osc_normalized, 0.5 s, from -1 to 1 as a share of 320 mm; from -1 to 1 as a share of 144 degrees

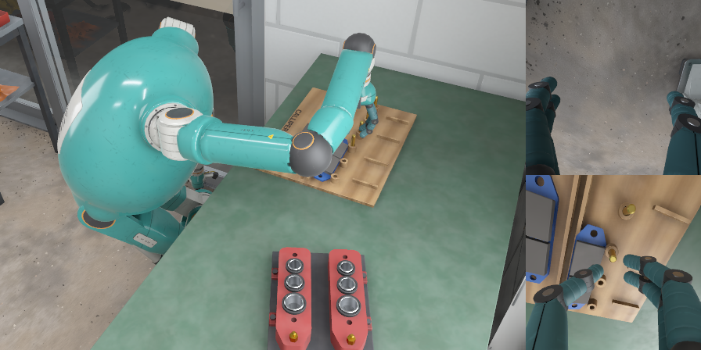R 528 -163 935, 7 2 -100, 98 -16 6, 23, tips 0 -21 145, 12 20 146, -12 20 147. L 85 353 217, 0 0 -100, 0 -100 0, 126, tips 0 75 145, 12 -74 147, -12 -74 147. Base. Camera 191 -1252 1812, 7 73 -68, 100 -10 0

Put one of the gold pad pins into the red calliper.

[0.004, 0.000, -0.075, 0.001, 0.000, 0.000, 0.90, 0.000, 0.020, 0.000, 0.000, -0.025, 0.000, 0.000, -0.024, 0.000, 0.000, 0.000, 0.000, 0.000, 0.000, 0.000, -1.00, 0.000, 0.000, 0.000, 0.000, 0.000, 0.000, 0.000, 0.000, 0.000, 0.000, 0.000, 0.000]
